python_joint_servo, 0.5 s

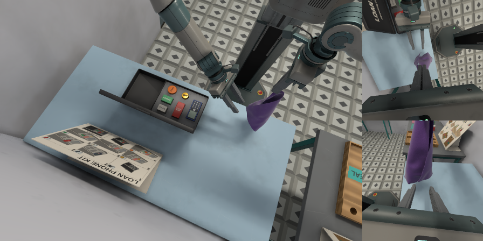R joints 103 35 -145 120 -57 -5 -46, 506 -56 172, 11 73 -67, 99 -15 0, 46. L joints 96 19 -84 113 -82 95 0, 494 14 362, 0 0 -100, -100 8 0, 2. Torso joints 823. Base. Camera 905 -177 903, -30 -10 -95, -41 91 3
right.servo_j([1.803, 0.614, -2.527, 2.099, -0.992, -0.094, -0.801])
right.gripper.move(0.046)
left.servo_j([1.679, 0.339, -1.461, 1.979, -1.426, 1.662, -0.001])
left.gripper.move(0.002)
torso.move(0.823)
base.move(0.000, 0.000, 0.000)

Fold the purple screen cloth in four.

right.servo_j([1.811, 0.480, -2.554, 2.074, -0.947, -0.183, -0.757])
left.servo_j([1.681, 0.339, -1.459, 1.978, -1.423, 1.664, 0.000])
left.gripper.move(0.000)
torso.move(0.822)
